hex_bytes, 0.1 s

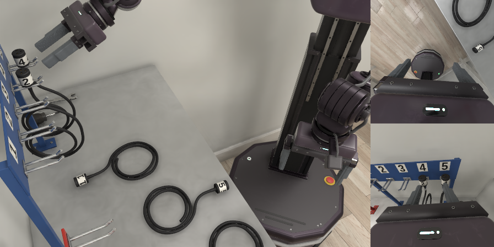R -288 391 568, -80 40 -45, -49 0 87, 55. L 276 597 418, 0 100 0, -94 0 34, 110. Camera 728, 0 73 69, 100 0 0

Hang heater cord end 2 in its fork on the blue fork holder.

80E7878127C381581B7F2805805802800800800000
